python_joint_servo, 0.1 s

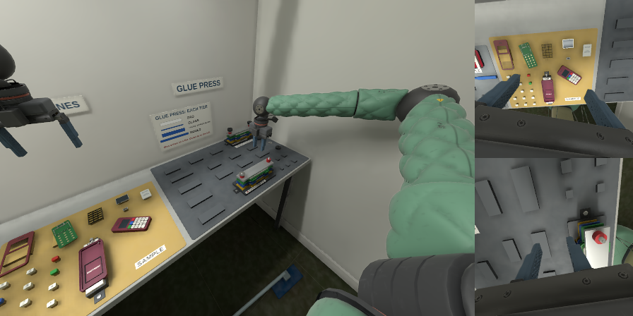R joints 110 61 -115 105 97 -80 111, 754 -407 116, 0 0 -100, -94 -34 0, 43. L joints 109 59 -89 113 106 -101 56, 677 299 322, 0 0 -100, 0 -100 0, 110. Torso joints 579. Base. Camera 143 -34 552, 75 -31 -59, -38 -92 0
right.servo_j([1.922, 1.070, -2.015, 1.828, 1.697, -1.394, 1.937])
right.gripper.move(0.043)
left.servo_j([1.903, 1.024, -1.562, 1.979, 1.843, -1.765, 0.983])
left.gripper.move(0.110)
torso.move(0.579)
base.move(0.000, 0.000, 0.000)

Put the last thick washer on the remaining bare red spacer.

right.servo_j([1.892, 1.058, -2.016, 1.714, 1.703, -1.382, 1.844])
